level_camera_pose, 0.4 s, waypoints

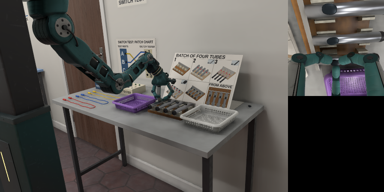R 64 413 1241, 0 100 0, -97 0 -22, 17, tips 0 -18 135, 14 8 135, -14 8 136. Base. Camera 458, -2 29 96, 100 8 0
R516603560500600500403500478017t500500500i500500500m500500500 B500500500

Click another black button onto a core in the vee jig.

R516604560500600500403500478022t500498500i504503502m499501500
